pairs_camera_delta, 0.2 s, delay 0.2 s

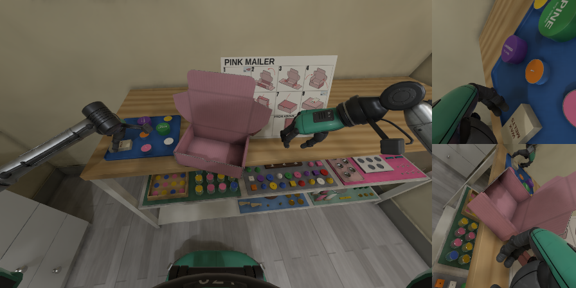R 247 0 446, 5 50 87, -97 -18 16, 31, tips 15 24 124, 24 70 126, 7 70 126, -10 40 66, -22 39 60. L -372 -8 547, -43 67 61, 23 73 -64, 58, tips 15 -10 124, 23 -83 125, 7 -84 125, -10 -40 66, -21 -39 59. Base. Head 0 41. Camera 441, 0 -66 -75

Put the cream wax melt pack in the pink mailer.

R: position x=+0 y=+0 z=+0 thumb thumb_x=+0 thumb_y=+0 thumb_z=+0 index index_x=+0 index_y=+1 index_z=+0 middle middle_x=+0 middle_y=+0 middle_z=+0 ring ring_x=+0 ring_y=+0 ring_z=-1 little little_x=+0 little_y=+0 little_z=+0 | L: position x=+1 y=+10 z=+11 rotation rx=-0.1 ry=+0.1 rz=+0.0 grip=+1 thumb thumb_x=+0 thumb_y=+0 thumb_z=+0 index index_x=+0 index_y=+0 index_z=+0 middle middle_x=+0 middle_y=+0 middle_z=+0 ring ring_x=+0 ring_y=+0 ring_z=-1 little little_x=+0 little_y=+0 little_z=+0 | base forward=+0 left=+0 turn_left=+0.0 | head pan=-0.1 tilt=+0.0
